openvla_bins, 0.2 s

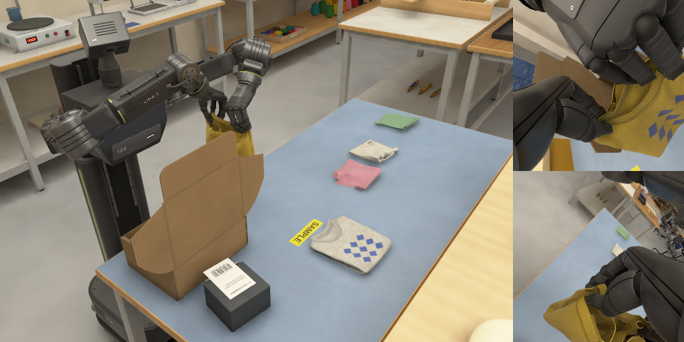R -125 -148 1273, 3 84 55, 65 -43 62, 1, tips 12 31 103, 21 42 106, 3 46 105, -11 39 102, -23 40 92. L -43 -116 1216, 17 88 44, 65 -44 62, 1, tips 14 -30 105, 18 -43 106, 6 -43 107, -11 -38 102, -23 -39 92. Base. Camera 882, -4 -84 -55

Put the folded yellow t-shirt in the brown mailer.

128 128 128 128 128 128 0 128 128 128 128 128 128 128 128 128 128 128 128 128 128 128 128 128 128 128 128 128 0 128 128 128 128 128 128 128 128 128 128 128 128 128 128 128 128 86 128
